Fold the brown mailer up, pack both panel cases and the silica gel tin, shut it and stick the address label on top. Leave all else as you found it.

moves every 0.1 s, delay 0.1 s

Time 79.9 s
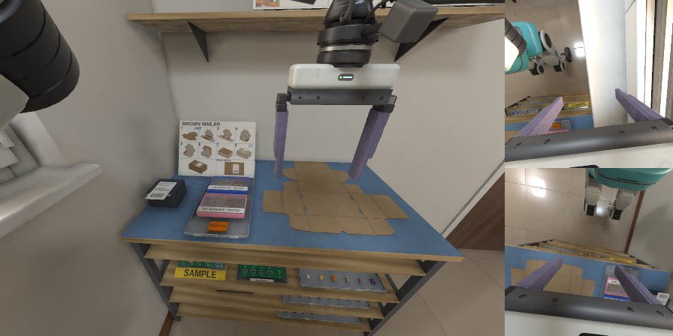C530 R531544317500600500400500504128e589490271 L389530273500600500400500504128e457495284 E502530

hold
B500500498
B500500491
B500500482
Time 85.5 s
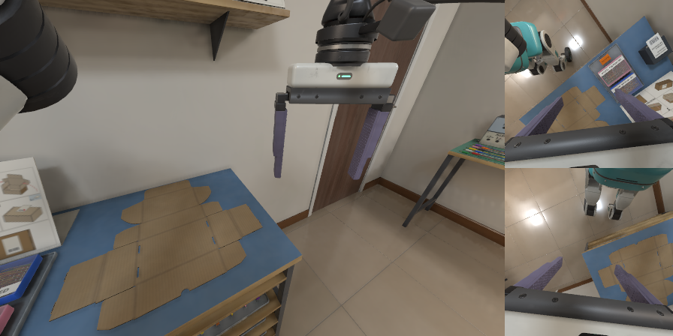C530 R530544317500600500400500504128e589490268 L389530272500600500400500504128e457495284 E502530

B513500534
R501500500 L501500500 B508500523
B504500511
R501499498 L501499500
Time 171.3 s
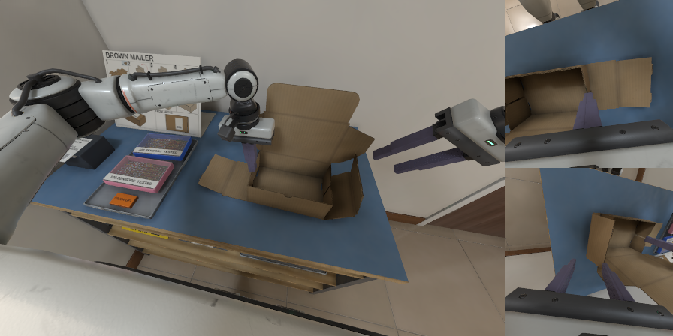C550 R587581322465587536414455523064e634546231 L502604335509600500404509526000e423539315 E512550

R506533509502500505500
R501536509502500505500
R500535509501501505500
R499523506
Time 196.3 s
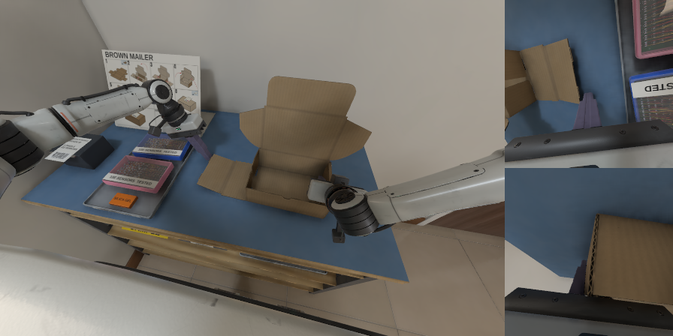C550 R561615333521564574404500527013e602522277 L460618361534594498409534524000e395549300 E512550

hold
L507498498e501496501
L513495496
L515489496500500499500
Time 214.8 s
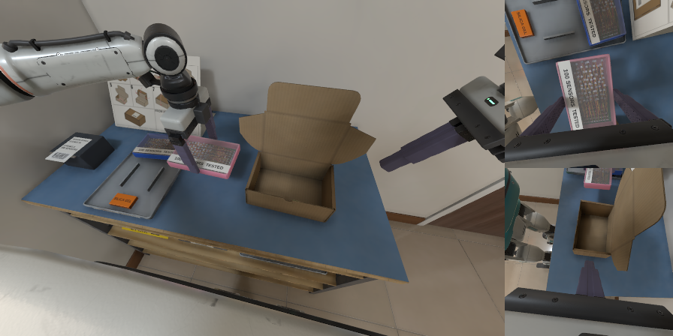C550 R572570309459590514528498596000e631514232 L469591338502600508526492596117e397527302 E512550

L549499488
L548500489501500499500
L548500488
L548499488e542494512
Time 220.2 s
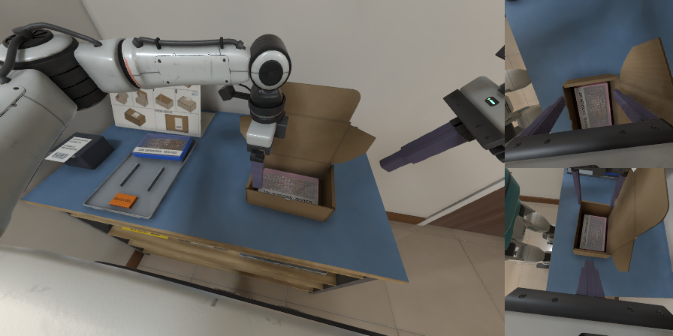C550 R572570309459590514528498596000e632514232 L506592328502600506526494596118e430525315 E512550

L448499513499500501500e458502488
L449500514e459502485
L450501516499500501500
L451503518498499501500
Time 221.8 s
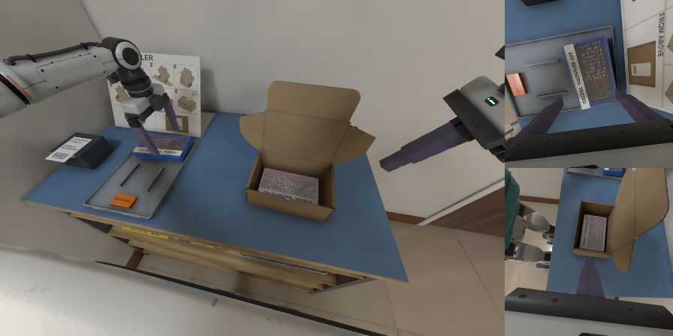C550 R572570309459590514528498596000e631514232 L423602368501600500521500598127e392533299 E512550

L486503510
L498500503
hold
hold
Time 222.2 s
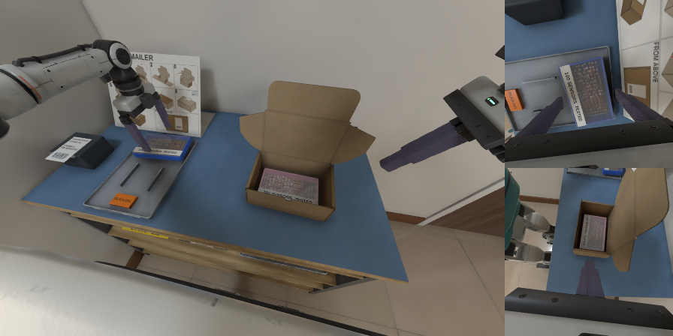C550 R572570309459590514528498596000e631514232 L414604373501600500520500598127e394535301 E512550

hold
L503509498500495500500
L505518496500492500500
L503520497500495500500
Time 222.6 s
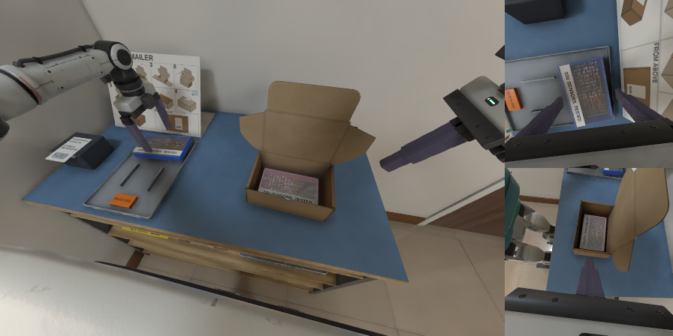C550 R572570309459590514528498596000e631514232 L415607373500600500515500599127e394536301 E512550

L501516499500498500500
L501509500
hold
hold
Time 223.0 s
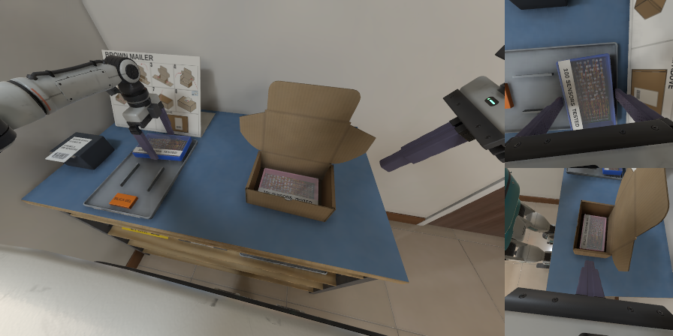C550 R572570309459590514528498596000e631514232 L415613372500600500512500599127e394538301 E512550

L500499500500500500482
hold
hold
hold
hold
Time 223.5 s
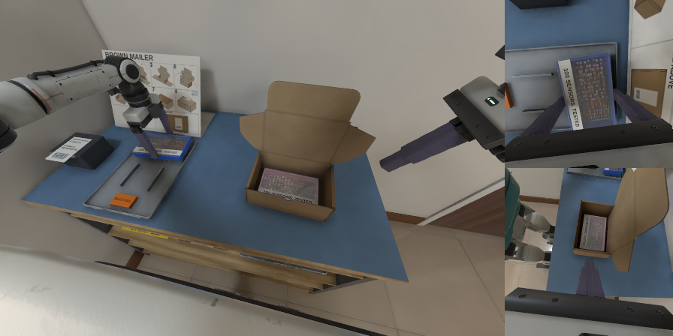C550 R572570309459590514528498596000e631514232 L415613373500600500512500599117e394538301 E512550

hold
L500500499500500500492
hold
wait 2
Re500500500 L501485499e499490500
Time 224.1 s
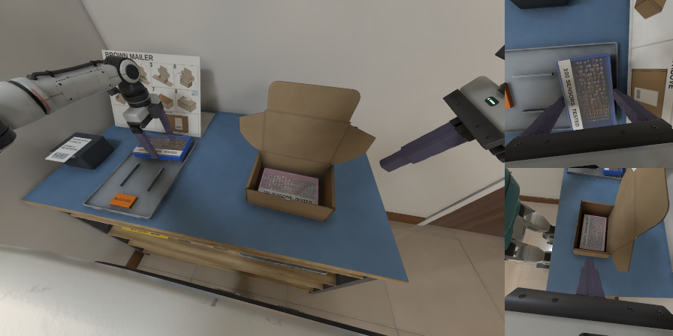C550 R572570309459590514528498596000e631514232 L415613372500600500512500599117e394538300 E512550

L504470497
L512468491501502500500
L521474484501504500500
L529480478502504500500
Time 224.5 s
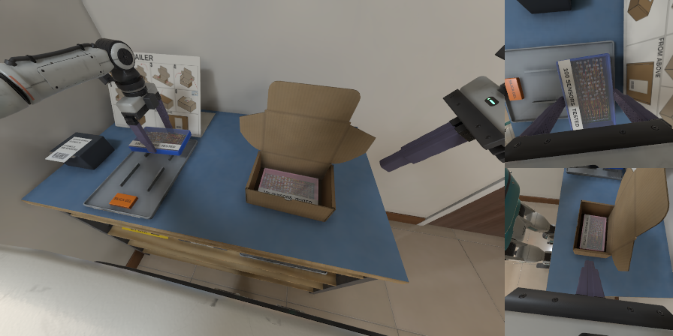C550 R572570309459590514528498596000e631514232 L421600368500600502515498599117e391533298 E512550

L536484474502505499500
L539486472501506499500
L540488472501506499500e498492497
L541490473502505499500e501492500
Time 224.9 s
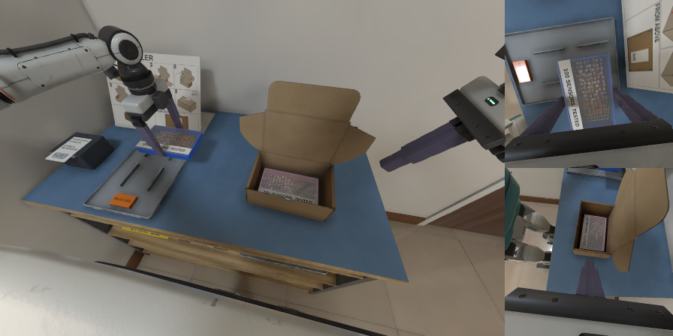C550 R572570309459590514528498596000e631514232 L437594356501600506523494597117e388530295 E512550

L542491474501504499500
L543493475500502499500
L544495476
L544497477501500499500
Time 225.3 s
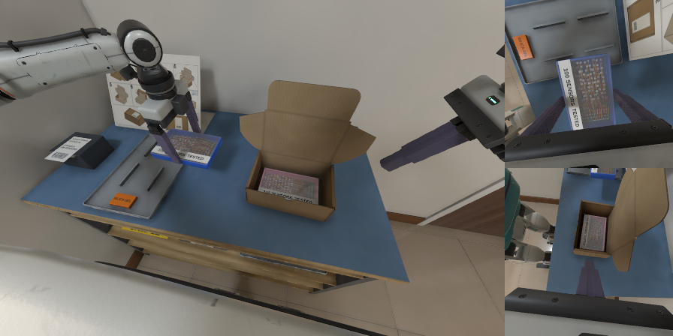C550 R572570309459590514528498596000e631514232 L456591345502600508526492596117e393528299 E512550

L545499479
L546499481e528493518
R500500500 L548500484
L548500486
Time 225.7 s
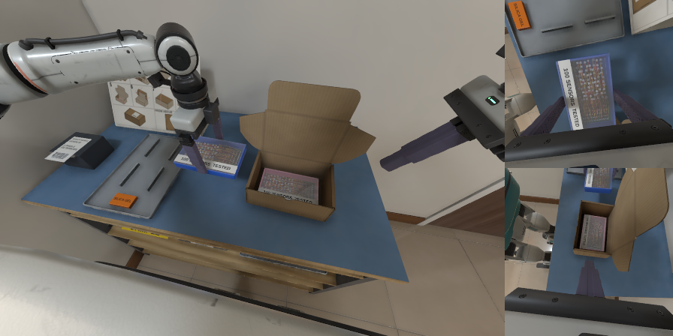C550 R572570309459590514528498596000e631514232 L477591336502600509526491596117e405526307 E512550

L548500487499500500500
L549499488
L549499489499501500500e545496513
L549500489e543494509
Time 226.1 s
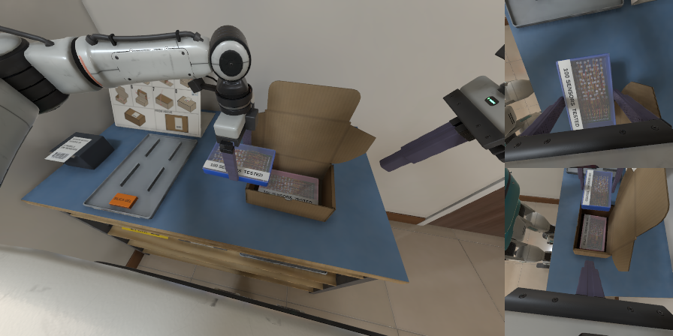C550 R572570309459590514528498596000e631514232 L499591331501600507526493596117e424525314 E512550

L548500488499500499500
L547500488
L547501490499500500500
L543505492
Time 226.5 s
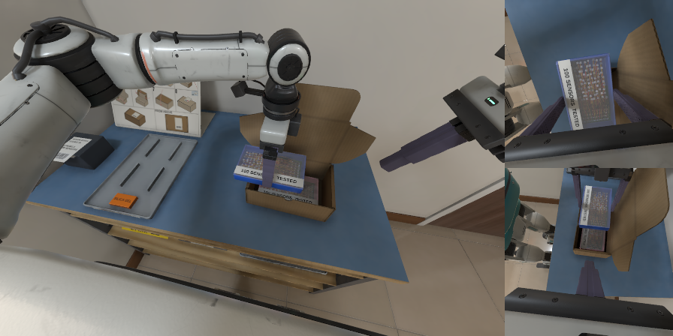C550 R572570309459590514528498596000e631514232 L520591326501600505526495596117e445525316 E512550

L537507493
L521505496
hold
L500500501
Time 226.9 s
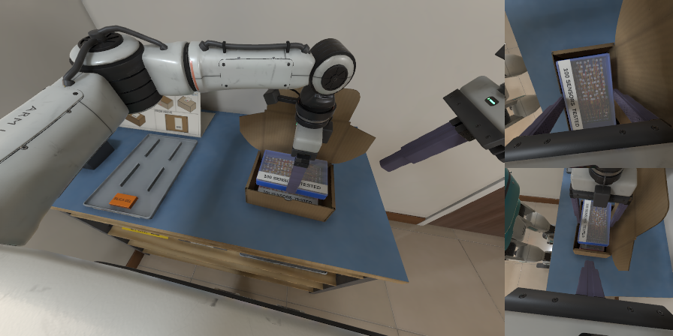C550 R572570309459590514528498596000e631514232 L530593324501600505526495596117e455526315 E512550

hold
L500502501
L500512502e500502500
L500524504
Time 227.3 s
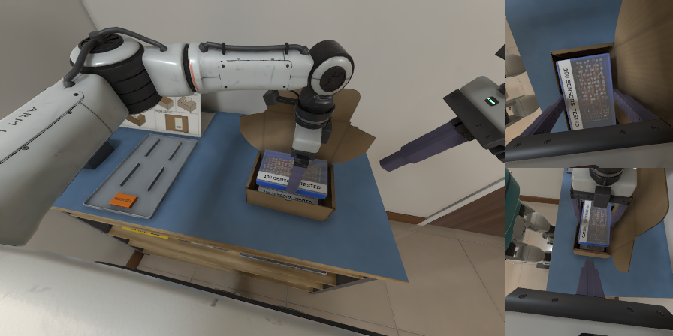C550 R572570309459590514528498596000e631514232 L530596324501600505526495596117e455527315 E512550

L501529503499500500500
L501529501
L500523499499500500500
L499516499
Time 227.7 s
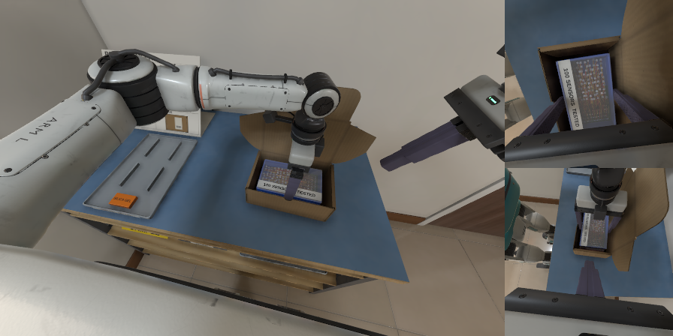C550 R572570309459590514528498596000e631514232 L531608325501600503526497596117e456533315 E512550

L499508500
hold
L500502500500500500500
hold
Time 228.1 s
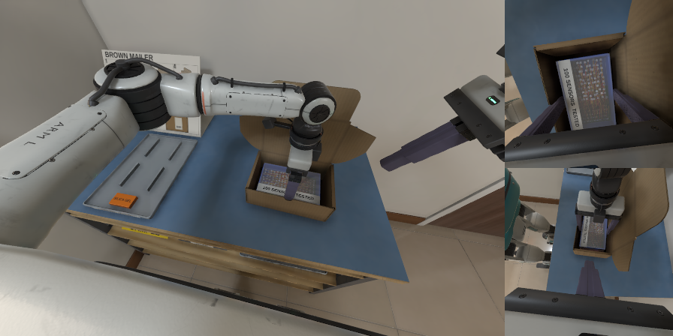C550 R572570309459590514528498596000e631514232 L531609325501600502526498596117e456534315 E512550

hold
L500500500500500500500
hold
hold
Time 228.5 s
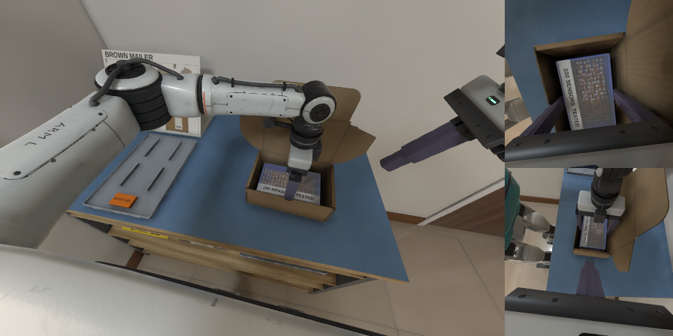C550 R572570309459590514528498596000e631514232 L531609325500600501526498596117e456535315 E512550

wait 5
L500500500500500500510
L500500500500500500503
hold
L500490500502500500500
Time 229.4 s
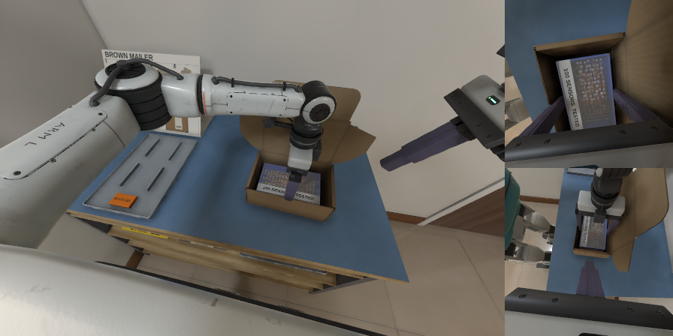C550 R572570309459590514528498596000e631514232 L531609325500600501526498596126e456535315 E512550

L500475499503500499500
L495467499503500499500
L487467500503500499500
L474475503
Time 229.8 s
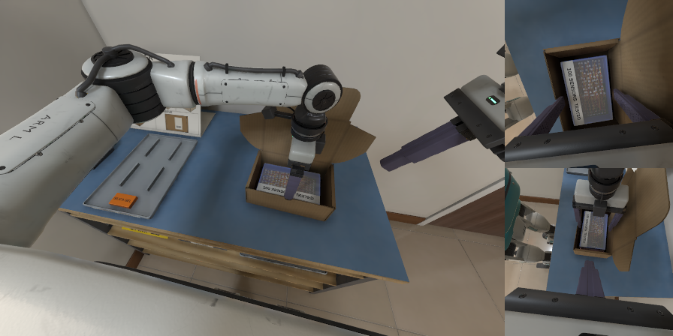C550 R572570309459590514528498596000e631514232 L529598325502600506526494596120e452528315 E512550

L460486506499500500480e463492502
L453493508e457495500
L451496508499500501500e455496497
L450498509499500501500
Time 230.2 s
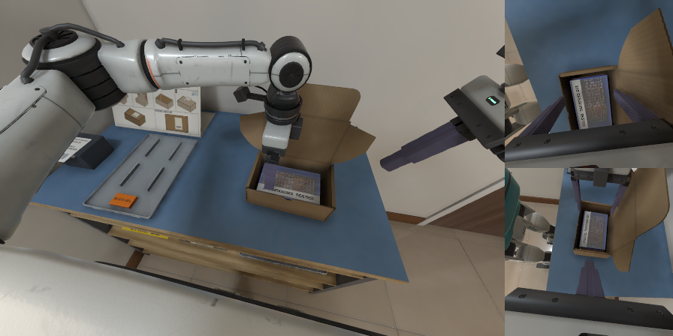C550 R572570309459590514528498596000e631514232 L511592327502600506526494596120e432525315 E512550

L450498511
L451499513498500501500
L451500513
L453501512
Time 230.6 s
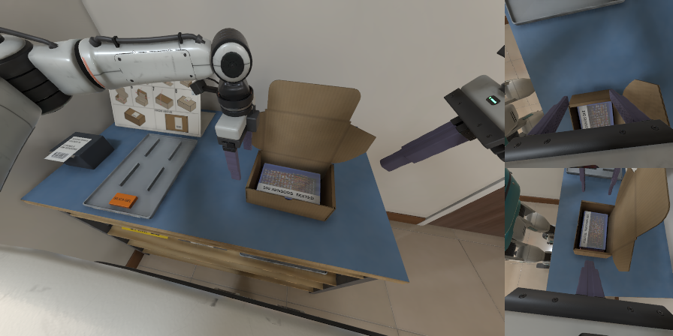C550 R572570309459590514528498596000e631514232 L492591332502600505526495596100e417526312 E512550

L455501510e466501484
L458502506499496501500e471499484
L463504502499490501497
L468505498500485501500
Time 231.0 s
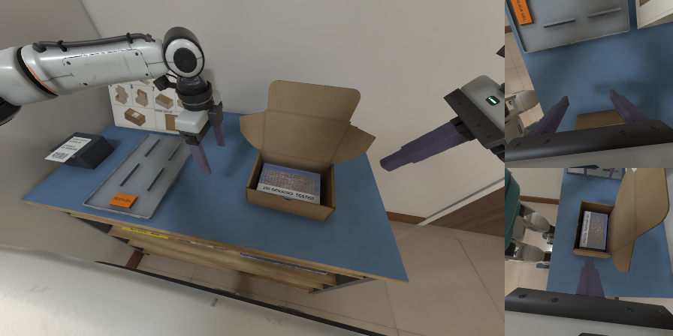C550 R572570309459590514528498596000e631514232 L471592336501600504524496597100e401528305 E512550

L471506495500483500500
L473507493499482500500
L474507491499482500500
L475507491499482500500
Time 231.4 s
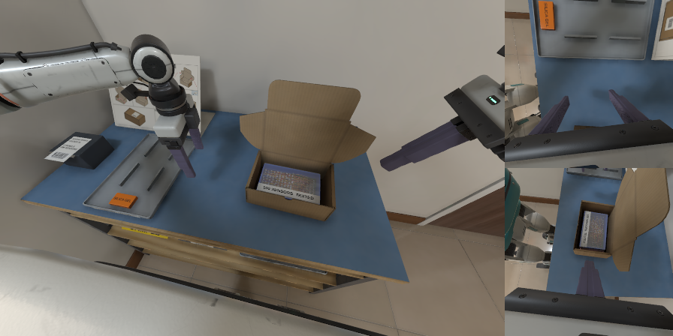C550 R572570309459590514528498596000e631514232 L458595334501600503499497600097e391530298 E512550

L475507492499482500497
L475507492499483500500
L475507491500483500500
L474507491500482500500
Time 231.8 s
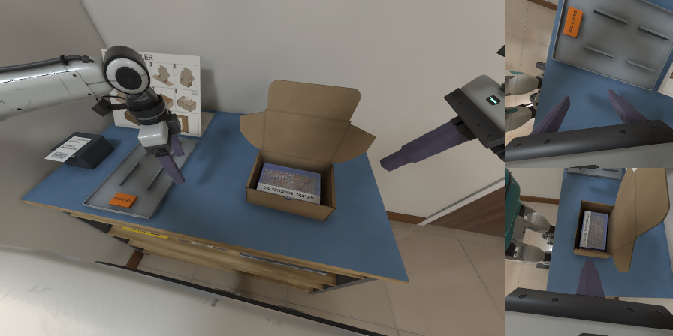C550 R572570309459590514528498596000e631514232 L445598330500600503468498595094e380532287 E512550

L474507491499482500500
L475507492499482500500
L475507492499482500496
L474507491499483500500
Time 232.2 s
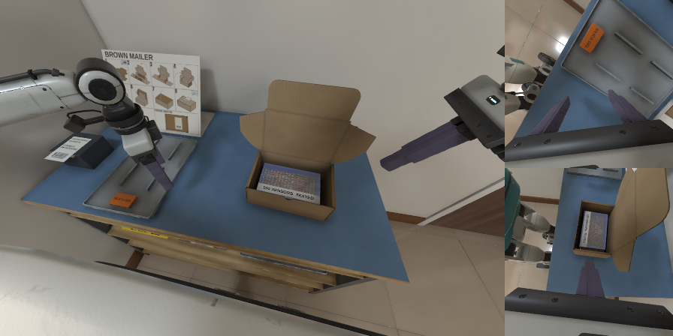C550 R572570309459590514528498596000e631514232 L435601327500600502446498584094e375534280 E512550

L475507491499483500500
L475506492500482500500
L475507492500482500500
L474507491499482500500
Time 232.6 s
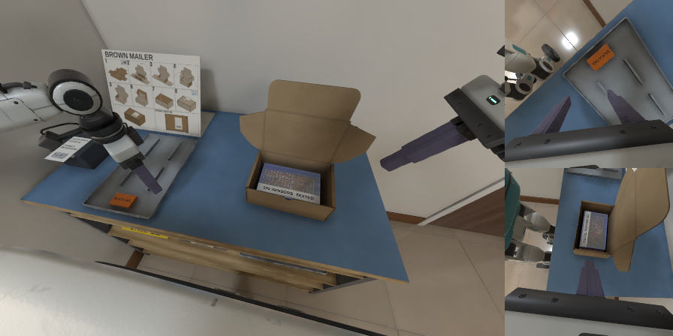C550 R572570309459590514528498596000e631514232 L422604322500600502423499563090e369536267 E512550

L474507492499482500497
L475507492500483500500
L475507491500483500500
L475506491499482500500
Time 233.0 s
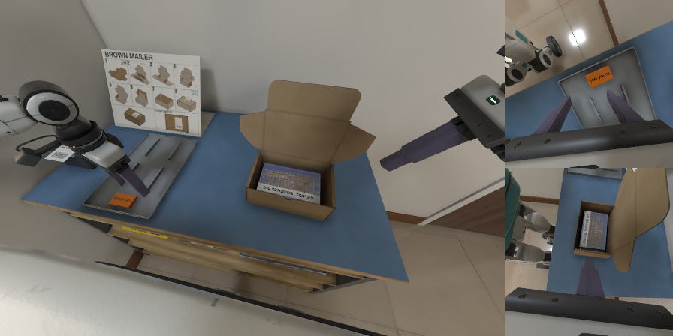C550 R572570309459590514528498596000e631514232 L411608318500600501408500540087e366537256 E512550

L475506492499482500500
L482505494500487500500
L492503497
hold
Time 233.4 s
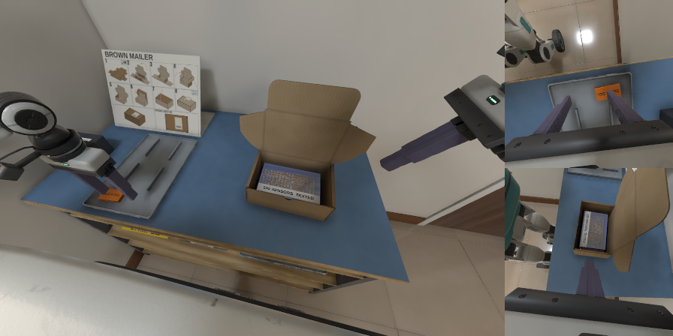C550 R572570309459590514528498596000e631514232 L402610315501600500402500518087e364537250 E512550

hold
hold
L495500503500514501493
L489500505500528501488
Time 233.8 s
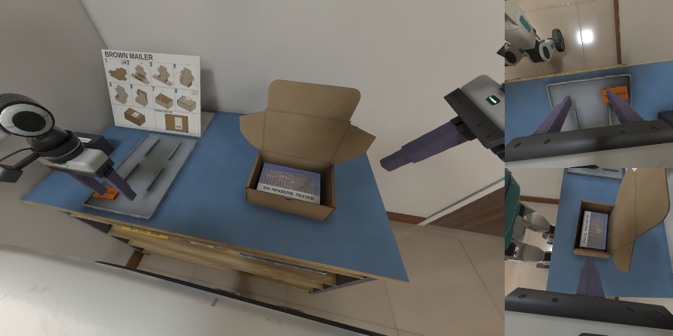C550 R572570309459590514528498596000e631514232 L401610316500600500402500522087e364537250 E512550

L487500505500532500500e501502498
L488500504500532500495e501503498
L488500504500533500500e501501499
L487500504500533500494e501500499
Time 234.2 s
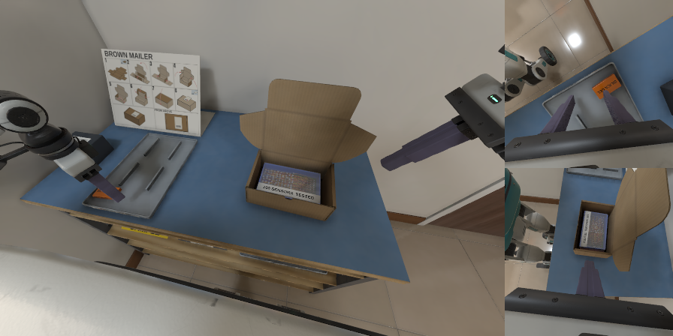C550 R572569309459590514528498596000e631513232 L396609318500600500424500566070e364536250 E512550

L487501504500532500500e501500500
L487501505500532501495e501500500
L488500505500533501500e501500500
L488500505500533500495e500500500
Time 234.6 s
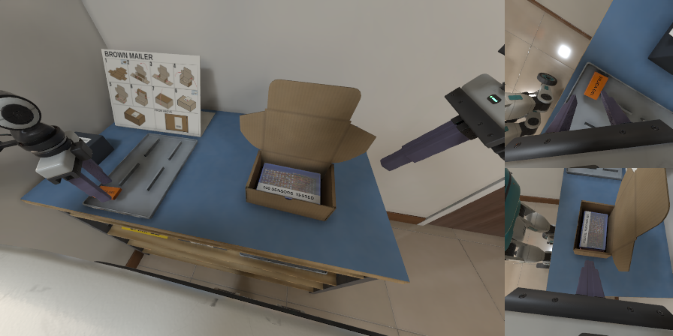C550 R572569309459590514528498596000e631513232 L390610320500600500466500594059e364537250 E512550

L488500504500532500500e500500500
L489500504500530500500e500500500
L493500503501518500500e500500500
L498500501501506501500e500500499
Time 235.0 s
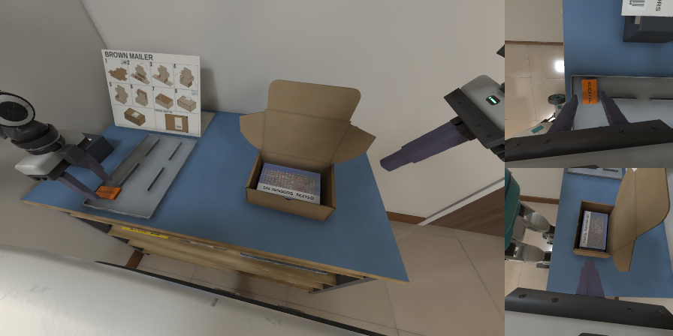C550 R572570309459590514528498596000e631514232 L386610321500600500508500600054e364537250 E512550

L499500500500501501500
hold
hold
hold
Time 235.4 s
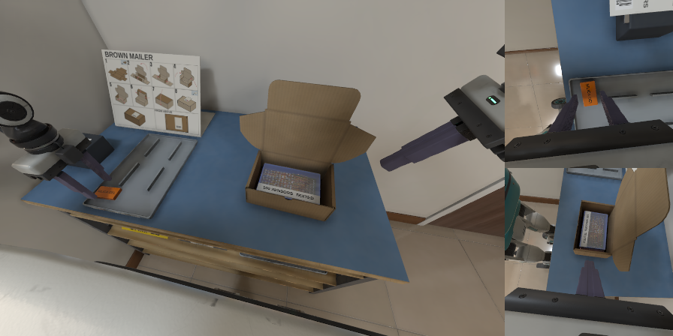C550 R572570309459590514528498596000e631514232 L385610322500600500513500599054e364537250 E512550

hold
L501500499
hold
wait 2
L500509500
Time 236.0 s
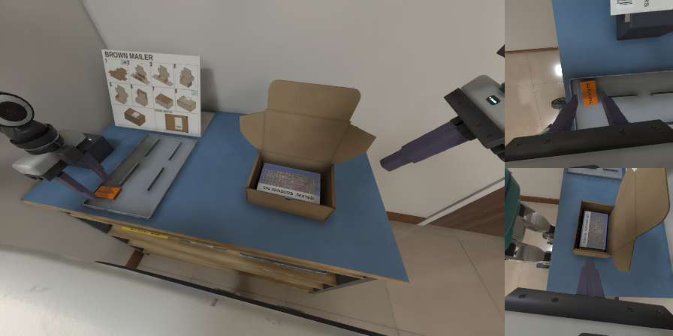C550 R572570309459590514528498596000e631514232 L385610322500600500513500599054e364537250 E512550

L500518500500499500500
L500519500
L500514500
L500508500
